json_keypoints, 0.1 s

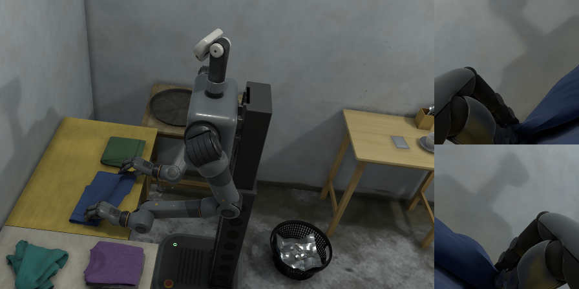R 399 -53 48, 82 -7 -57, 57 -5 82, 0, tips 16 38 123, 24 51 125, 6 51 126, -13 48 121. L 471 195 41, 80 -6 -59, -59 5 -81, 0, tips 14 -37 123, 24 -52 125, 6 -53 126, -13 -47 121. Base. Camera 63 1248 1384, -3 -76 -65, -99 -6 12
{"right": {"points": [300.6, -45.0, 116.5, 392.9, -52.8, 39.6, 404.4, -53.7, 56.0], "thumb": [15.8, 38.3, 123.4], "index": [23.8, 51.2, 125.1], "middle": [5.6, 51.3, 125.9], "ring": [-12.6, 47.8, 120.5]}, "left": {"points": [374.3, 202.1, 112.2, 464.8, 195.6, 33.0, 476.6, 194.6, 49.2], "thumb": [14.3, -37.3, 123.2], "index": [23.9, -52.2, 125.5], "middle": [5.6, -53.5, 125.7], "ring": [-12.6, -47.2, 120.7]}, "base": [0.0, 0.0, 0.000]}

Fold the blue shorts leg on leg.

{"right": {"points": [293.3, -45.5, 109.1, 385.6, -53.2, 32.2, 397.1, -54.1, 48.6], "thumb": [23.6, 78.7, 100.1], "index": [21.9, 25.6, 111.1], "middle": [5.6, 36.5, 116.8], "ring": [-12.2, 48.6, 120.5]}, "left": {"points": [370.9, 202.0, 109.8, 460.7, 195.7, 29.8, 472.6, 194.5, 45.9], "thumb": [23.4, -78.6, 99.6], "index": [21.9, -24.6, 111.2], "middle": [5.6, -38.4, 117.3], "ring": [-13.1, -47.7, 120.4]}}
